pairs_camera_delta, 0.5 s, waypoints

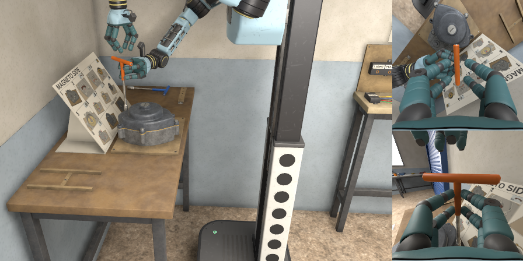R -273 -220 1298, -51 40 -76, -86 -24 45, 7, tips 19 -11 130, 19 12 130, -19 12 130, -19 -11 131. L -264 -300 1235, 0 88 47, -72 33 -61, 23, tips 19 20 131, 19 -20 131, -19 -20 131, -19 20 131. Base. Camera 1520, 0 -88 -47

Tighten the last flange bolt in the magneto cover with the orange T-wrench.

R: position x=+0 y=+1 z=+1 rotation rx=+0.1 ry=+0.0 rz=+0.0 grip=-7 thumb thumb_x=+0 thumb_y=+12 thumb_z=-5 index index_x=+0 index_y=-22 index_z=-12 middle middle_x=+0 middle_y=-22 middle_z=-12 ring ring_x=+0 ring_y=+22 ring_z=-12 | L: position x=-12 y=+6 z=+17 rotation rx=+0.0 ry=-3.7 rz=-1.6 grip=-1 thumb thumb_x=+0 thumb_y=-1 thumb_z=+0 index index_x=+0 index_y=-1 index_z=+0 ring ring_x=+0 ring_y=+0 ring_z=+0 | base forward=+0 left=+0 turn_left=+0.0
